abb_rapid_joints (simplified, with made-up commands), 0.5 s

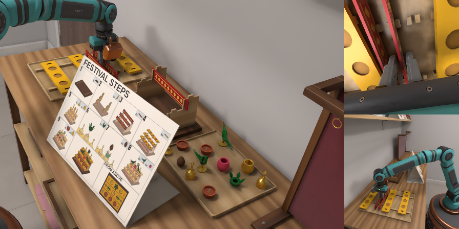R joints -50 26 83 0 71 119, 598 642 792, 0 0 -100, 93 36 0, 18. Base. Camera 521 -745 1543, 23 78 -59, 97 -21 10
MoveAbsJ [-50.1,25.9,83.0,0.0,70.9,118.7], v10, fine, tool0;
g_MoveTo 18.2;
Set_base [0.0,0.0,0.0];

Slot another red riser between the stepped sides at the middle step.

MoveAbsJ [-50.0,26.1,83.5,0.0,70.3,118.7], v20, fine, tool0;
g_MoveTo 0.2;
Set_base [0.1,-0.1,0.0];
